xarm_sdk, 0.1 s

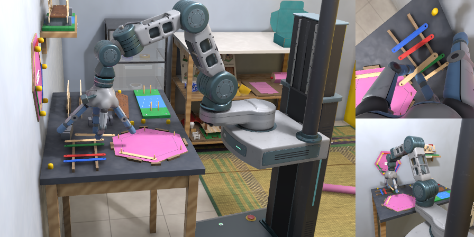R 656 14 850, 14 0 -99, 1 -100 1, 10, tips 0 -14 157, 116 0 145, 0 15 157, -116 0 145. Camera 903 1321 1442, -34 -86 -38, -93 35 4
arm.set_servo_cartesian([656.1, 14.0, 849.5, 179.7, -8.0, 0.6])
arm.set_gripper_position(52)
arm.move_thumb(0.0, -14.2, 157.4)
arm.move_index(116.3, 0.0, 144.9)
arm.move_middle(0.0, 14.7, 157.3)
arm.move_ring(-116.3, 0.0, 144.9)

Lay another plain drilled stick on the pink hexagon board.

arm.set_servo_cartesian([631.8, 14.5, 857.1, 178.4, -14.8, 6.9])
arm.set_gripper_position(0)
arm.move_thumb(0.0, -10.6, 155.8)
arm.move_index(117.3, 0.0, 143.9)
arm.move_middle(0.0, 9.4, 155.0)
arm.move_ring(-117.3, 0.0, 143.9)
